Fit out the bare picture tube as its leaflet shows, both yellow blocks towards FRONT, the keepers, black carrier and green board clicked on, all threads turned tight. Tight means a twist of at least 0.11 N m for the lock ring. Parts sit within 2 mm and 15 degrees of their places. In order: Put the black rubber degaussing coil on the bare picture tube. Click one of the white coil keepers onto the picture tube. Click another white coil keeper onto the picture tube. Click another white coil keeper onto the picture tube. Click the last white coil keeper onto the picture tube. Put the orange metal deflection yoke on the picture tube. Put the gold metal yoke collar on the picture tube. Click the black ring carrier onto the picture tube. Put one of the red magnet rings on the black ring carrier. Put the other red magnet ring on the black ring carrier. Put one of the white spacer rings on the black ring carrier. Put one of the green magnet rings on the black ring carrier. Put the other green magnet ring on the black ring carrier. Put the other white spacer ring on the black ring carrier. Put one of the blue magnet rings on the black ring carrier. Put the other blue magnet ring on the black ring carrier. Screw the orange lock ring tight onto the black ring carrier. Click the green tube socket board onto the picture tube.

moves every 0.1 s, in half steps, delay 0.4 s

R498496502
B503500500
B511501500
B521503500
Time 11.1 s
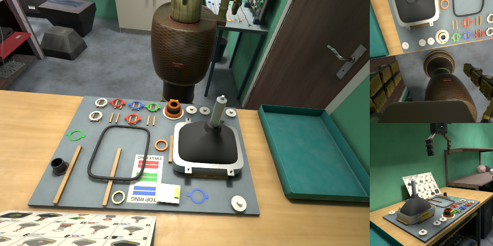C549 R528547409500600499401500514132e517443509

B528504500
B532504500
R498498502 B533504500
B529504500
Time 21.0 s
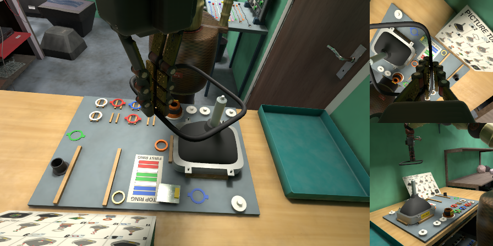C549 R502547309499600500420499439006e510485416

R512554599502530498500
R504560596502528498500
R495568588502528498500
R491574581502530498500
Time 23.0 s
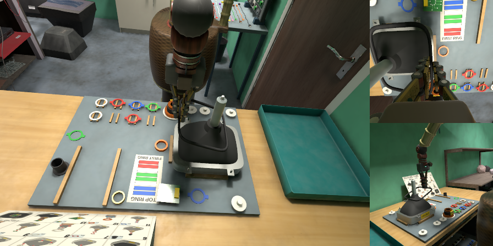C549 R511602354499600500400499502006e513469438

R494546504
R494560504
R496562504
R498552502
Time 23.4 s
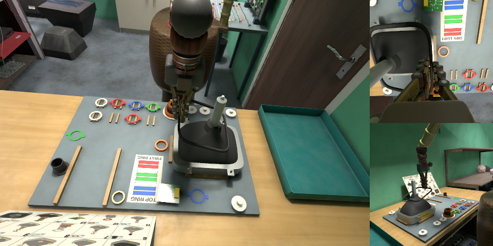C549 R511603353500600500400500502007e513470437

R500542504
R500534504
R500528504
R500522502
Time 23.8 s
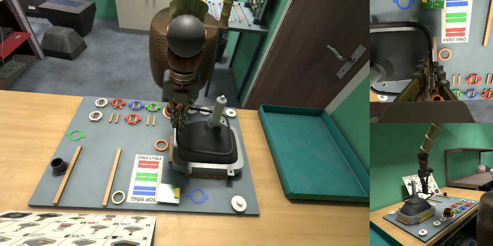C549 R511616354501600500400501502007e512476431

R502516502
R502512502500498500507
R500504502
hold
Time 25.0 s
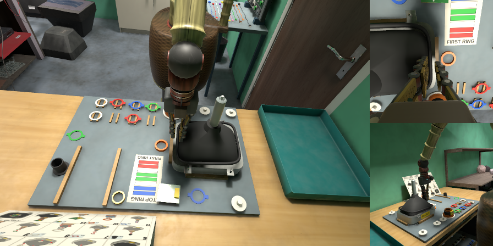C549 R512627354500600500400500501015e513481427

R498482504
R498482504
R498482502
R498482502
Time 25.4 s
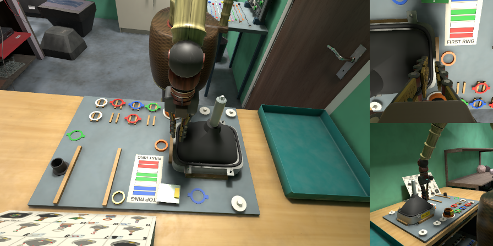C549 R512625354500600500400500501015e513480428

R498484502
hold
R498494502
hold
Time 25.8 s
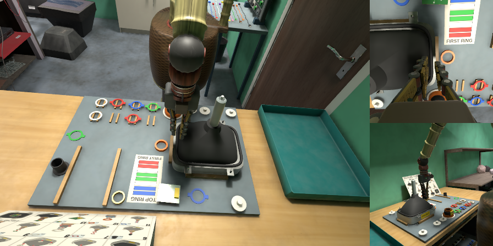C549 R512622354500600500400500501015e513478429

hold
hold
hold
R498496502
R496496502
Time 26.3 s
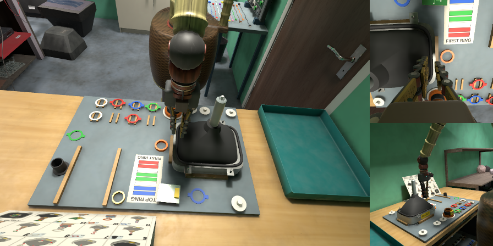C549 R512621354500600500400500501015e513478429

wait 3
R500484500500504500500
R504470494500508500500
R513458479500510500500
R526456464500510500500
R543460445500508500500
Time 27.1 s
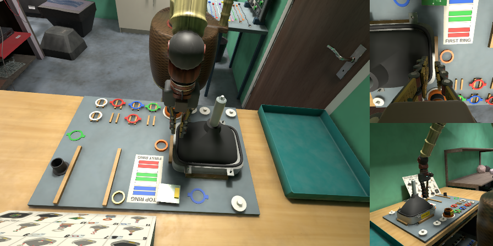C549 R511620354500600500400500502015e513477430

R560466434500508500500
R574478436500510500500
R583488441500510500500
R589498453498508500500
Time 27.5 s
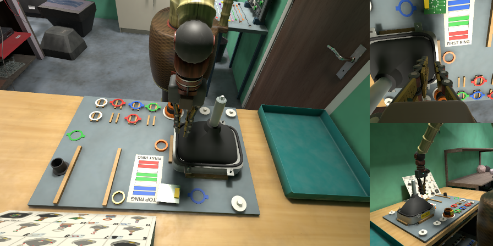C549 R517611346500600500400500509015e516477429

R596506464498508498500
R599516480498508498500
R600524492498510498500
R596532504500510500500
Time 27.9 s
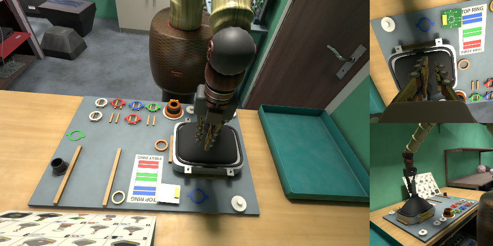C549 R535609333499600501401499516015e524484422

R593536513500508500500
R585546521498508498500
R574554526498508498500
R550558525500508498500
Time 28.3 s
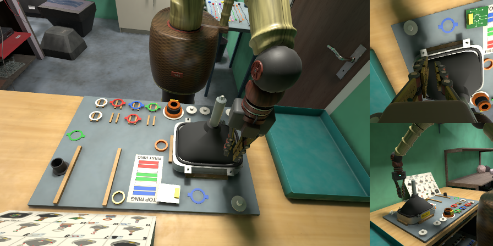C549 R556615330499600501403499522015e535491418

R527554518500508498500
R509542510
R500528504
R496510502
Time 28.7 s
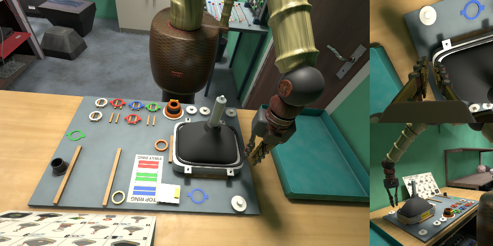C549 R572626334499600501404499528015e544497417

R492500504
R492496504
R492496504
R492496504
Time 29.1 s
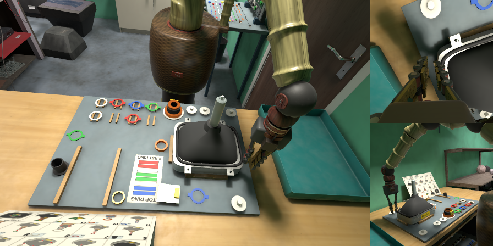C549 R574634335500600501405500530015e546501415

R492496504
R494492504
R498484502
R500468502
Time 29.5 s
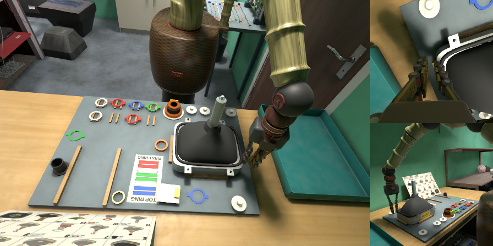C549 R572634336500600500405500530014e545500416

R500458502
R500468502
hold
hold
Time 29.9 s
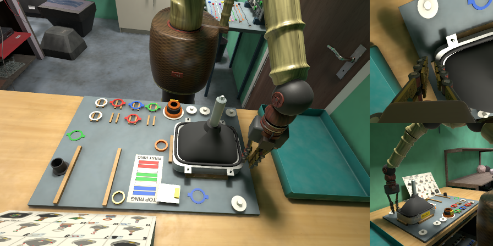C549 R572631336500600500405500530015e545499417

hold
R496486496500500500511
R493478488
R488478469
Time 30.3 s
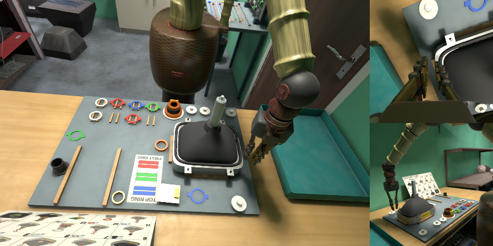C549 R572628336500600500405500530015e544497417

R481486451
R476496429
R473504417
R473516417
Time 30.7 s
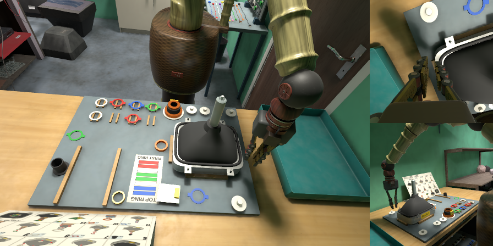C549 R571625332500600500405500530015e544497416

R473526423
R481534443
R486536461
R493530480
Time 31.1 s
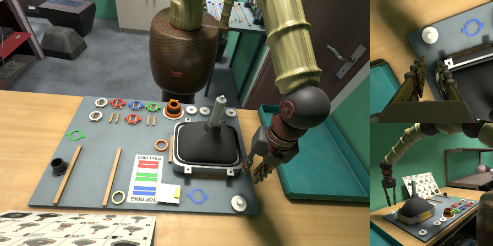C549 R566626315500600501405500530026e541511407

R496522494
R498510502
hold
hold
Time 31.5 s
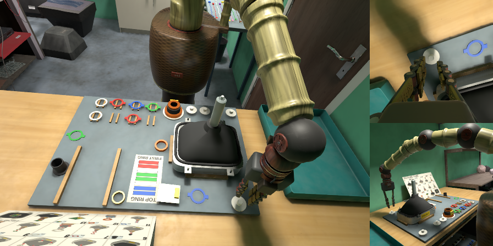C549 R563634305500600501405500530026e540526401

R498506504
R498516506
R498526506
R498526504
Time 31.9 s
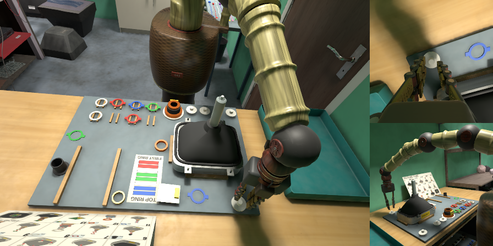C549 R563636305500600501405500530026e540528401

R498522504
R498514504
R498506504
hold
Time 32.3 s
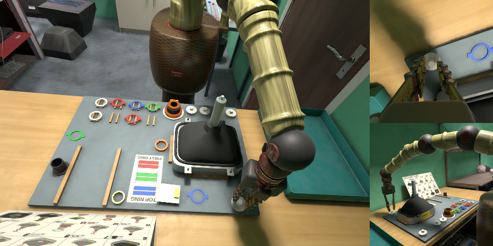C549 R563642305500600501405500530026e540531400

hold
R498494502498500500482
hold
hold
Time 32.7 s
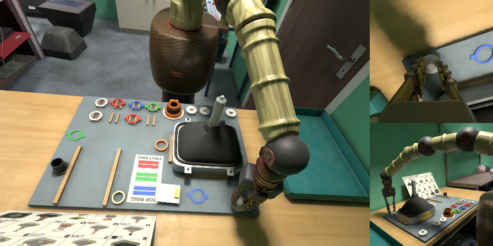C549 R563644305500600501405500530026e540533400

hold
hold
hold
hold
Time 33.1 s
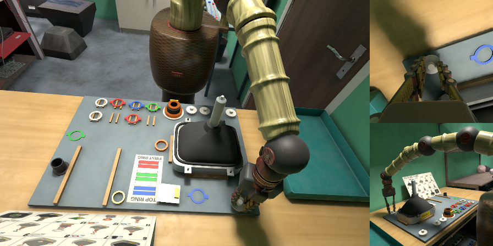C549 R563644305500600500405500530025e540532400

hold
hold
hold
hold
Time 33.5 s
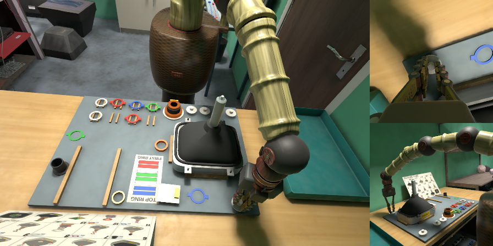C549 R563644305500600500405500530014e540532400

hold
hold
hold
R498494506
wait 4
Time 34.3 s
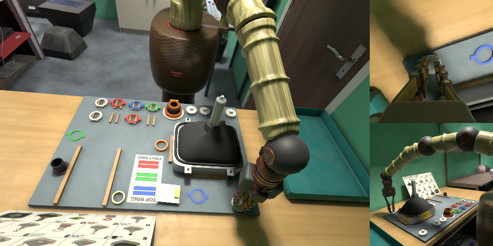C549 R563644305500600500405500530013e540532400

R498484502
R498470504
R496450506
R495436514
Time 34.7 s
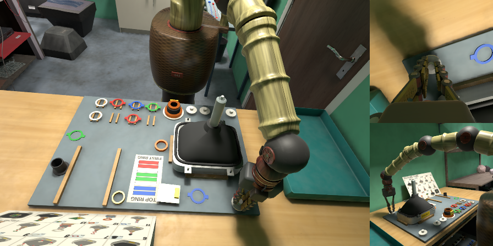C549 R563644305500600500405500530013e540532400

R492422527
R486418543
R481422557
R480434567
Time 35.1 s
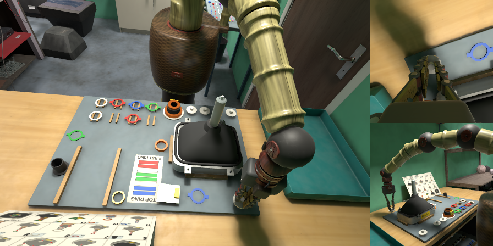C549 R563635306500600499405500530013e540524402

R480452565
R483468557
R486482543
R490488529
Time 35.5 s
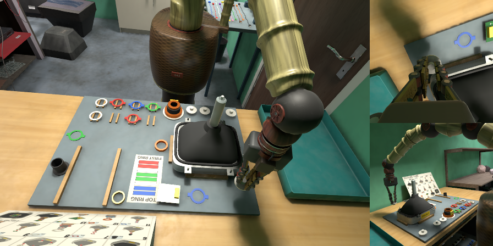C549 R560620317500600499405500530013e537503410

R493492514
hold
hold
hold
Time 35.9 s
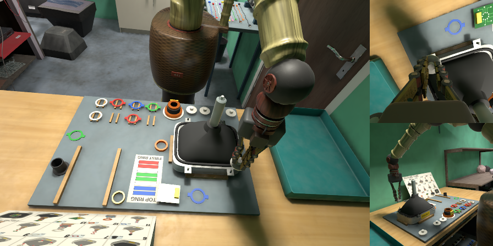C549 R557616326500600500405500530013e536494416

R498508502
R498522502
R498536502
R498536502
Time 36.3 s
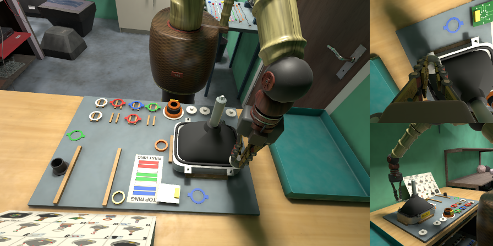C549 R557616326500600500405500530013e536493416

R498530504
R498520502
R498514504
R498512504
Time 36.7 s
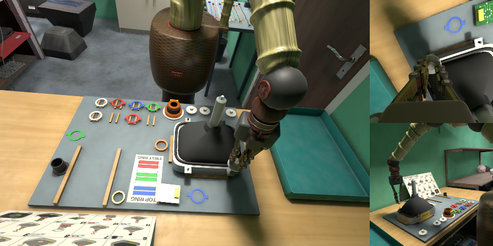C549 R557623326500600500405500530013e536497414

hold
hold
hold
R498502502
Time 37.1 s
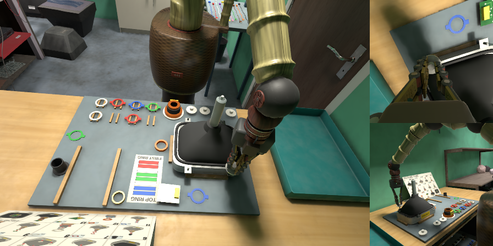C549 R557627327500600500405500530013e536500413

R498510502
R498514502
R498514502
R498512502
R498518504
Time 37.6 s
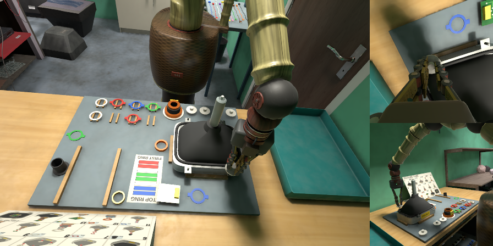C549 R557628327500600500405500530013e536501413

R498524504
R498530504
hold
hold
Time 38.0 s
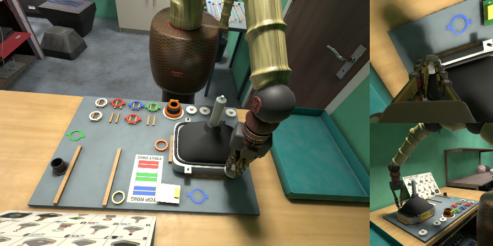C549 R557630326500600500405500530013e537502412

R498516504
R498504504
R498496504
R498492504
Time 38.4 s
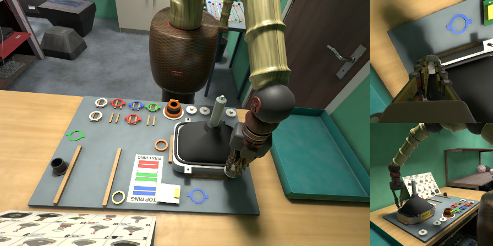C549 R557630326500600500405500530013e537504411

R498490504
hold
hold
R498490504500500500512
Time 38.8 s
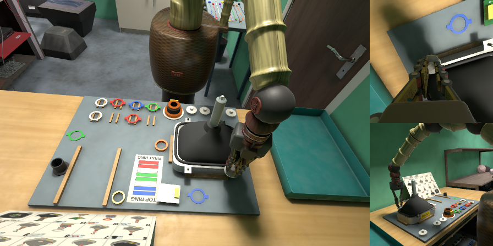C549 R557631326500600500405500530013e536502412

hold
hold
hold
hold
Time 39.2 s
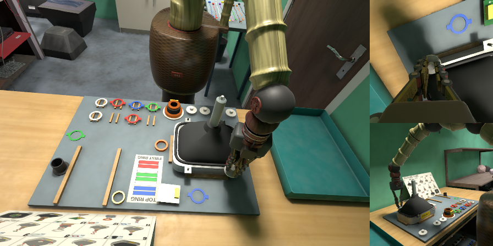C549 R557630326500600500405500530013e536501412

hold
hold
hold
hold
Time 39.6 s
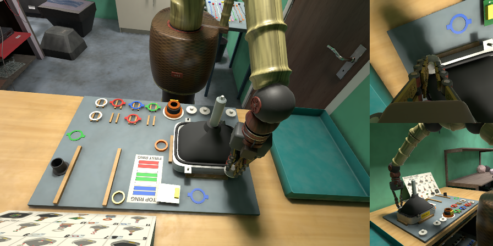C549 R557630326500600500405500530019e536501413

hold
hold
R498482502
R500466504
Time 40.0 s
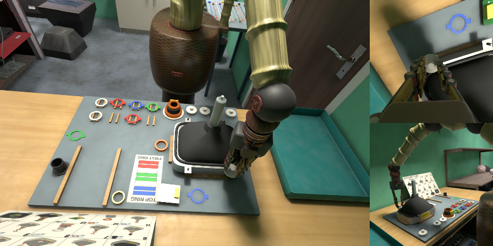C549 R557630326500600500405500530025e536501412

R503444510
R509434521
R518430541
R528438562
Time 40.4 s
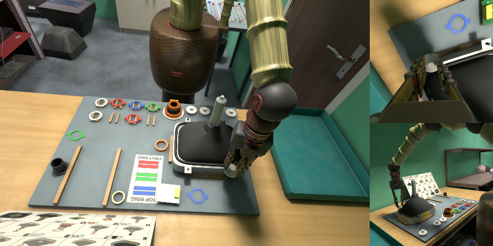C549 R557627326500600500405500530025e536499413

R535452582
R538468596
R536484606
R532494608
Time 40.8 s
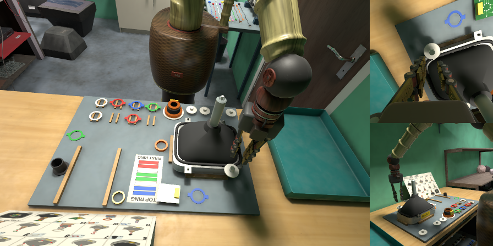C549 R561614334500600500405500530025e537488422

R526506609
R522514609
R516520609
R514526607
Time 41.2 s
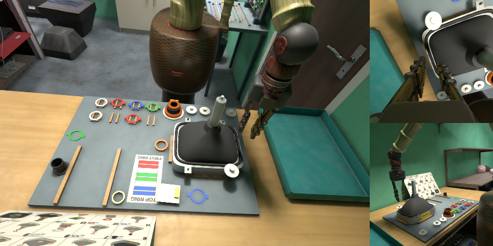C549 R569610356500600499405500530025e540476435

R510534606
R504540604
R500548598
R497552590
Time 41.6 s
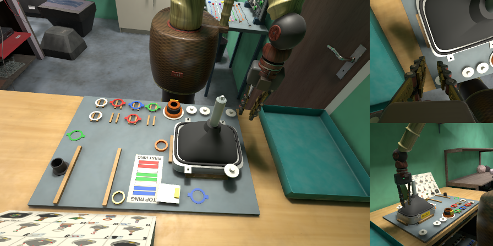C549 R573615378500600499405500530025e542470446

R494556570
R493554550
R496542528
R497528514
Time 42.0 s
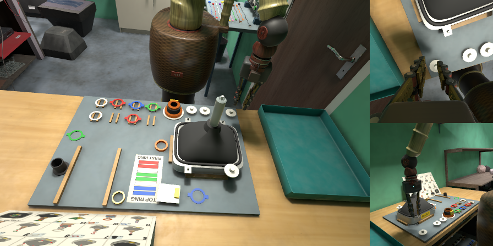C549 R574625399500600500405500530025e545469451

R498512508
R498502504
hold
hold
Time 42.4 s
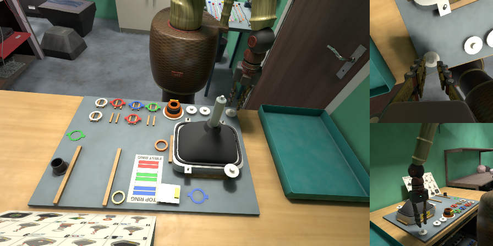C549 R573635406500600500405500530025e548473449

hold
hold
R500498500
hold
hold
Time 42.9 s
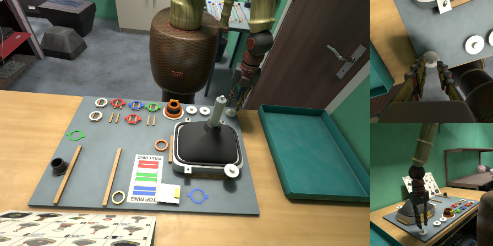C549 R573636406500600500405500530025e548474449

hold
R500506502
R500516502
R500526502
R500528500
R498524502
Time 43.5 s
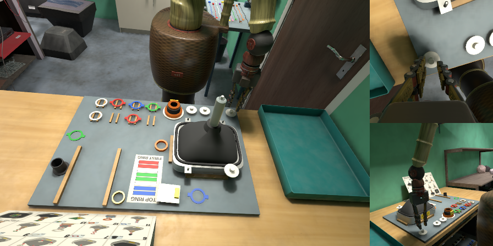C549 R573636406500600500405500530025e548474448

R498516502
R498506502
hold
hold
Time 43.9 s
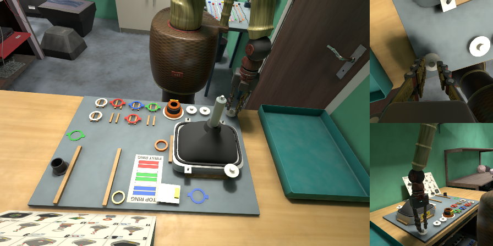C549 R573642406500600500405500530025e550479445

R498496502500502500483
hold
hold
hold
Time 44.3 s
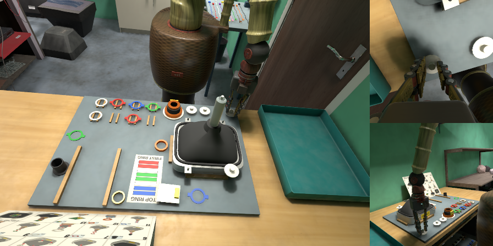C549 R573644406500600500405500530025e551480444

hold
hold
hold
hold
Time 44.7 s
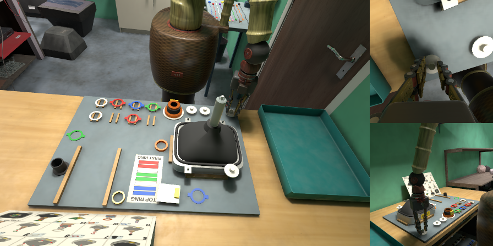C549 R573644406500600500405500531024e551480444

R498496502500498500494
hold
hold
hold
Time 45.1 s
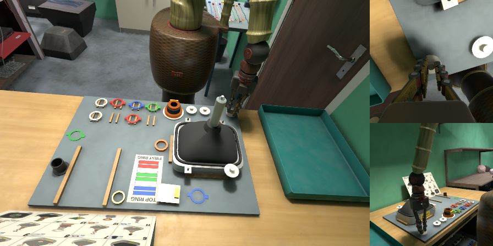C549 R573644406500600500405500531014e551480444

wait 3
R500484502
R498470500
R491450490
R483440479
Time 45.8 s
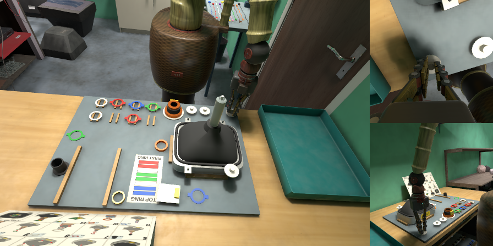C549 R573644406500600500405500530013e551480444

R472430460
R463430442
R456434432
R454442433
